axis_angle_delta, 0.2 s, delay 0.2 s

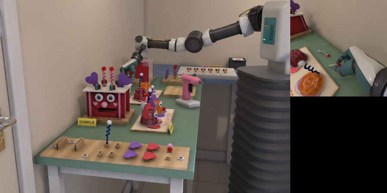R 612 -443 59, -3 50 -86, 100 5 -1, 0, tips 17 35 124, 16 55 125, 6 45 63, -10 43 57, -22 41 51. Base. Camera 845 1203 434, -19 -95 -27, -98 19 0

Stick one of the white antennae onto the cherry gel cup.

position: 0.1 -1.9 -1.6; rotation: -1.00 -0.02 0.01 6.9; thumb: 0.0 0.3 -0.1; index: 0.1 -0.4 -0.2; middle: 0.0 -0.1 0.3; ring: 0.0 -0.1 0.2; little: 0.1 0.0 0.1
base: 0.0 0.0 0.0
